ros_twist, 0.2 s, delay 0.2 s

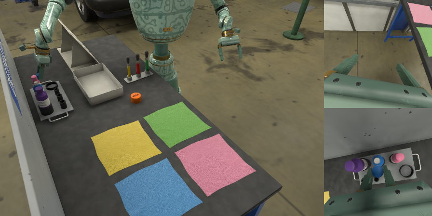R 346 -739 185, 13 -34 -93, -95 -32 -1, 28. L 382 328 158, 64 0 -77, 0 -100 0, 110. Base. Camera 1547 -421 885, -73 20 -65, 26 96 0

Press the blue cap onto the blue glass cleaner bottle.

right_twist: {linear: {x: 0.006, y: -0.031, z: -0.016}, angular: {x: 0.00, y: 0.00, z: 0.00}}
right_gripper: {position: 0.018}
left_twist: {linear: {x: 0.000, y: 0.000, z: 0.000}, angular: {x: 0.00, y: 0.00, z: 0.00}}
left_gripper: {position: 0.110}
cmd_vel: {linear: {x: 0.000, y: 0.000}, angular: {z: 0.00}}
